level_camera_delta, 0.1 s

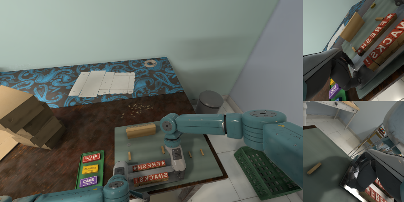R 107 645 219, 0 100 0, 18 0 -98, 10, tips 17 30 107, 18 64 108, 6 45 62. L -121 644 178, -13 99 -3, 17 0 -99, 10, tips 18 -30 106, 18 -64 107, 6 -45 63. Base. Camera 1421, 0 72 70, 100 0 0

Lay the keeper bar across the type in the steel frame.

R500500500500500500490t502512495i502489495m500500500 L500502500500500500490t500489495i501509496m500500500
